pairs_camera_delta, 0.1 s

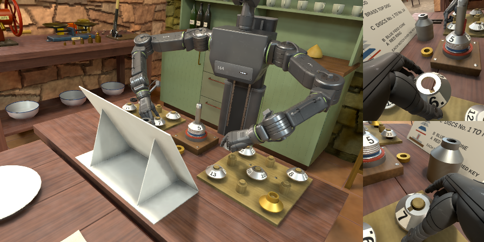R -114 0 1216, 46 82 34, -13 44 -89, 59, tips 12 -9 104, 13 88 104, 6 37 62, -8 34 55, -18 33 50. L 184 88 964, -4 53 85, 100 8 0, 44, tips 12 -1 105, 13 -78 106, 5 -36 54, -8 -33 49, -18 -33 44. Base. Camera 1346, 8 -89 -45

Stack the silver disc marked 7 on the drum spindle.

R: position x=+0 y=+0 z=+0 rotation rx=+0.0 ry=+0.0 rz=+0.1 grip=-1 thumb thumb_x=+0 thumb_y=+0 thumb_z=+0 index index_x=+0 index_y=+0 index_z=+0 middle middle_x=+0 middle_y=+0 middle_z=+0 ring ring_x=+0 ring_y=+0 ring_z=+0 little little_x=+0 little_y=+0 little_z=-1 | L: position x=-18 y=-56 z=+3 rotation rx=+1.6 ry=-11.2 rz=-5.1 grip=-15 thumb thumb_x=+1 thumb_y=-10 thumb_z=+0 index index_x=+0 index_y=+10 index_z=+1 middle middle_x=+0 middle_y=+0 middle_z=-1 ring ring_x=+0 ring_y=-1 ring_z=-1 little little_x=+0 little_y=+0 little_z=-1 | base forward=+0 left=+0 turn_left=+0.0
